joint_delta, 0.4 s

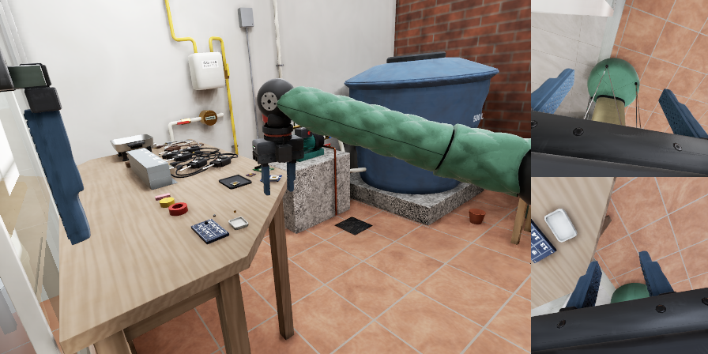R joints 51 44 -38 88 61 -104 46, 865 -416 900, 5 4 -100, -33 -94 -6, 50. L joints 87 38 -73 131 -83 103 -87, 540 61 1096, 0 0 -100, 0 -100 0, 110. Torso joints 659. Camera 344 3 1165, 76 -56 -33, -62 -78 -10

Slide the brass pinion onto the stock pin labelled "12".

R574409448357453504419500 L500499500501500500502500
